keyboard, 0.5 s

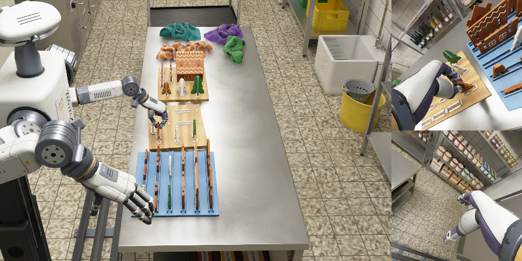R -154 759 746, 0 100 0, 100 0 1, 96, tips 15 -12 123, 21 106 124, 4 106 125, -13 107 122, -28 104 102. L -153 1238 1737, 3 100 -1, -100 3 -7, 2, tips 15 -39 124, 23 -56 126, 6 -56 125, -10 -43 57, -21 -40 52. Base. Camera 2189, 0 59 81, 100 -1 0

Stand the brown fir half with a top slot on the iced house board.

L> f20 q2 l1 x2
